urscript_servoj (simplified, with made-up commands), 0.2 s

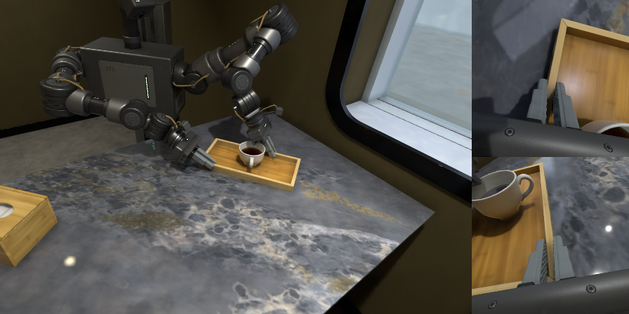R joints 94 -22 -98 80 -22 -17 -75, 414 394 25, 15 88 -45, 99 -17 0, 10. L joints -8 132 -8 141 -71 -11 46, 300 590 24, 10 55 -83, 98 -17 0, 10. Torso joints 436. Camera 1167 540 612, -81 -7 -59, -14 99 7
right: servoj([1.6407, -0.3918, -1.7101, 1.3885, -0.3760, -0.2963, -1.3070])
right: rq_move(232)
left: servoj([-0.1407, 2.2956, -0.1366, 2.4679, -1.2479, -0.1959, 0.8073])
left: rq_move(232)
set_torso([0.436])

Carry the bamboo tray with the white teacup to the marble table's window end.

right: servoj([1.6403, -0.3900, -1.7101, 1.3919, -0.3763, -0.2979, -1.3068])
right: rq_move(171)
left: servoj([-0.1442, 2.2996, -0.1334, 2.4655, -1.2486, -0.1867, 0.8056])
left: rq_move(255)
